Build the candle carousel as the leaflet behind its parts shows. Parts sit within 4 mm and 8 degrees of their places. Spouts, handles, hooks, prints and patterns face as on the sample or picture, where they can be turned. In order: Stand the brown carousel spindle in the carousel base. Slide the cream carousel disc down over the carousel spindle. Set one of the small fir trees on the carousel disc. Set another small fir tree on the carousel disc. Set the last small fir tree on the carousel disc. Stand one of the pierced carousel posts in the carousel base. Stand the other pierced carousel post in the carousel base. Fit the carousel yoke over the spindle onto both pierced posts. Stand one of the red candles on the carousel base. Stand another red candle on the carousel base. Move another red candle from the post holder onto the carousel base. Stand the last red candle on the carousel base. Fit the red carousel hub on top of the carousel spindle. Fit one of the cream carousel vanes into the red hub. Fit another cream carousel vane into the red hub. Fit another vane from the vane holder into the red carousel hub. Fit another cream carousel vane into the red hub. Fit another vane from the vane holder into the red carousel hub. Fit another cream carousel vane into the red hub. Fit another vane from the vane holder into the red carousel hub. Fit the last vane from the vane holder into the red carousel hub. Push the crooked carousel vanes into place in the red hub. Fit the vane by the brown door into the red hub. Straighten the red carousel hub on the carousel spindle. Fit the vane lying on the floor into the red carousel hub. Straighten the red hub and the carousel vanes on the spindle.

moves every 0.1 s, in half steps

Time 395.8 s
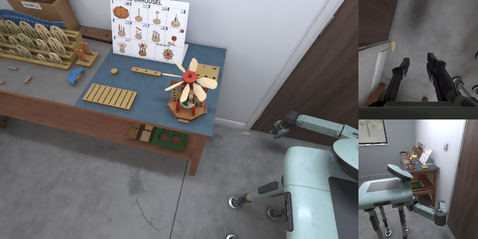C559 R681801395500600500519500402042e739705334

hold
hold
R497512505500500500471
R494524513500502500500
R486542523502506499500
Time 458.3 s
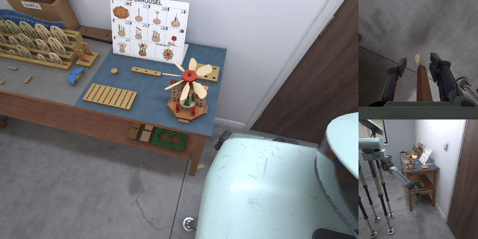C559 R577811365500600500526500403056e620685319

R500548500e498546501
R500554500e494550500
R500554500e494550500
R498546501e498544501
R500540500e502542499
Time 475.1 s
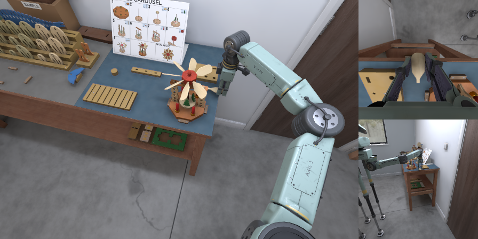C559 R555663389500600500476500403033e600609311

R496504501
R500502500
hold
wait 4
R503498501
hold
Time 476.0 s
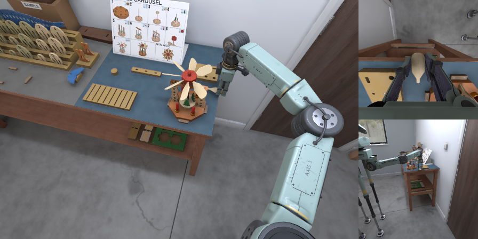C559 R555663389500600500476500403033e600609311

hold
hold
R498508501
R498514501
R497516499
R499510498
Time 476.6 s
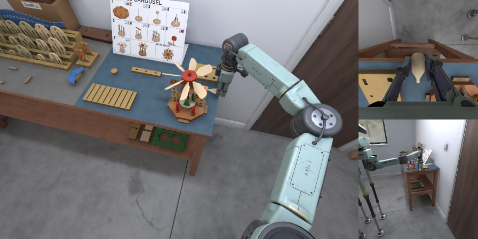C559 R555666389500600500476500403033e600610311

R500506500
hold
hold
R500502500499500498513
hold
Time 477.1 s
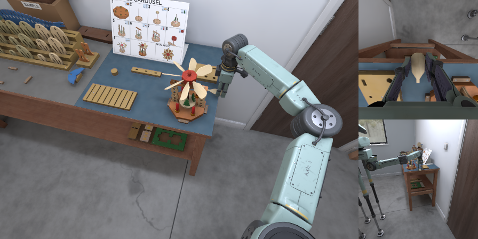C559 R555666389500600500476500403037e600610311

R501500502500500500500
hold
R500500500
hold
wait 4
R500500500501500504500
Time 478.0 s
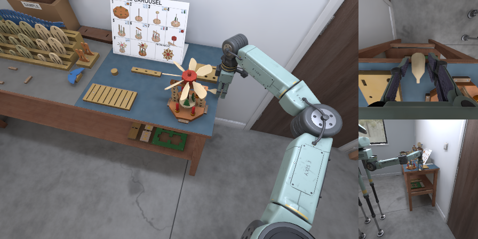C559 R555666389500600500476500403046e600610311

R502500499503500510500
R504500499504500518500
R503500497507500527500e543532478
R506502498509502533500
R508504498509502535500
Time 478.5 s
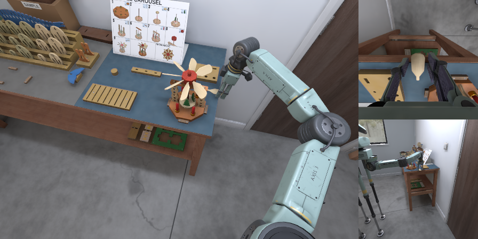C559 R556666389482598505475500403046e608616307

R506502500509502533500
R504502499507500529500
R504504499505500522500
R502504499504500511500
R500502500501500504500
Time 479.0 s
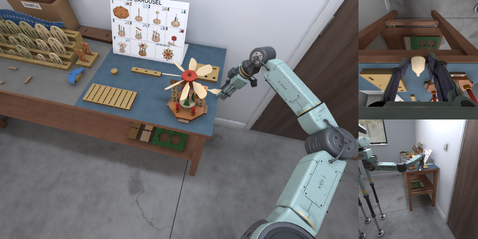C559 R557667389461592510475500403046e617624300

R500500500
hold
hold
R500500500500500500492
R500500500500500500482
hold
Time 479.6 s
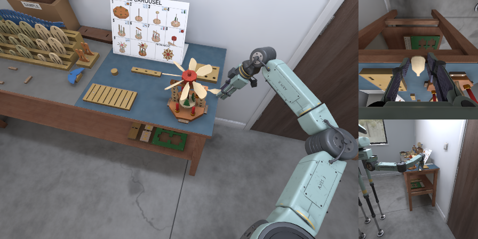C559 R557667389461591510475500403039e617625300

hold
hold
hold
R500500500500500500494
hold
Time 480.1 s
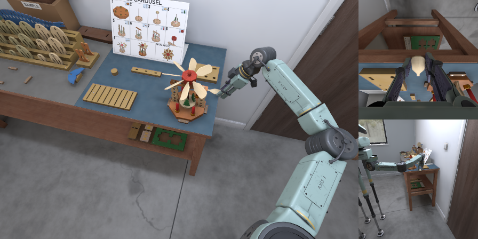C559 R557667389461591510475500403032e617625300

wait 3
R501488502
R502474499
R501454489502500499500
R501440479506500498500
R500436468517500494500
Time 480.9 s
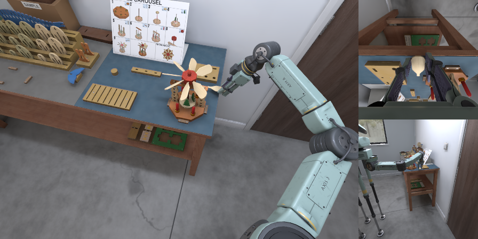C559 R557659387461591512475502403032e618620299

R495440459529498493500
R494444456535498491500
R494444456537498490500
R493444458537498490500e539482439
R495444458537496490500e534488443
